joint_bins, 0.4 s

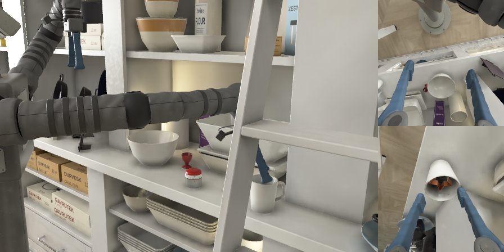R joints 94 8 -99 28 -121 87 -161, 815 -217 127, 34 -14 -93, 38 92 0, 78. L joints 151 52 -94 117 -88 141 -148, 262 219 442, 0 0 -100, -20 98 0, 124. Camera 283 -1184 534, 27 93 -23, 96 -28 0

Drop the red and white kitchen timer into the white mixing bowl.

152 158 122 195 127 159 148 160 98 117 127 131 122 92 154 236
